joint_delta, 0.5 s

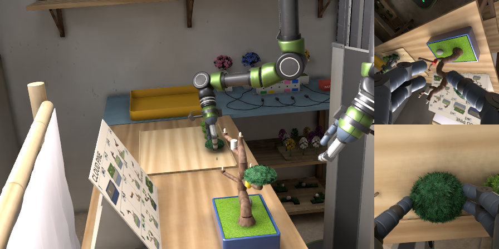R joints 45 -11 94 35 -103 69, 298 -360 44, -8 3 -100, -34 -94 0, 61, tips 0 -39 145, 12 39 146, -12 40 147. L joints 46 4 119 32 -104 -164, 398 381 305, 3 -64 -77, 79 48 -38, 26, tips 0 22 145, 12 -21 147, -12 -21 146. Torso joints 722. Base. Camera 1070 1118 734, -38 -86 -34, -90 43 -6

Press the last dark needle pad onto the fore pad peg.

R500488574510449537484t500533490i500474494m500472494 L500500500500500500499t500500500i500500500m500500500 B500500500
